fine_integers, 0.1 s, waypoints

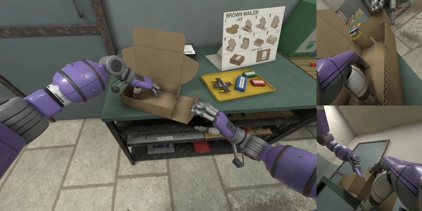R 415 -179 41, 56 73 -39, 25 30 92, 92, tips 15 -7 124, 21 100 125, 4 100 125, -12 101 122. L 577 19 15, 12 -1 -99, -11 99 -2, 93, tips 14 9 124, 20 -99 125, 4 -100 125, -13 -101 122. Base. Head -5 51. Camera 159 -7 459, 63 -5 -78, -8 -100 0
41453,-17899,4069,7770,22292,14936,9221,1521,-702,12418,2079,10029,12522,437,10009,12513,-1203,10080,12184,57680,1904,1519,-1715,30137,-201,9347,1359,867,12375,1994,-9923,12527,364,-10036,12498,-1289,-10116,12188,0,0,0,-843,8903

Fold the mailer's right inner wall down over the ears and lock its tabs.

44219,-14347,3732,7635,22107,15153,9219,1509,-711,12390,2087,10067,12490,434,9992,12513,-1207,10062,12187,57535,2230,-284,-1656,30238,-207,9036,1470,566,12458,2112,-9930,12528,367,-10042,12500,-1282,-10036,12106,-8,-42,5,-823,8872
